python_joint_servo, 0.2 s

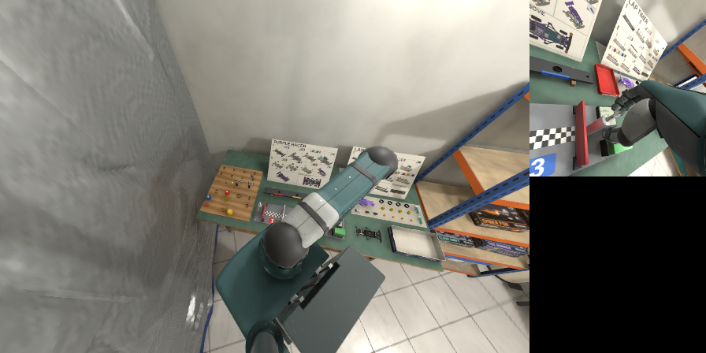R joints 94 71 121 -51 0, 48 -424 113, -1 -5 -100, -6 -100 5, 38, tips 16 19 124, 24 72 125, 5 73 126. Torso joints 910. Base. Camera -4 125 1053, 45 -38 -81, -65 -76 0
arm.servo_j([1.633, 1.233, 2.104, -0.890, -0.004])
arm.gripper.move(0.038)
arm.move_thumb(0.016, 0.019, 0.124)
arm.move_index(0.024, 0.072, 0.125)
arm.move_middle(0.005, 0.073, 0.126)
torso.move(0.910)
base.move(0.000, 0.000, 0.000)

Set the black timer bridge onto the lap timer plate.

arm.servo_j([1.633, 1.227, 2.110, -0.889, -0.004])
arm.move_thumb(0.016, 0.020, 0.124)
arm.move_middle(0.006, 0.074, 0.126)
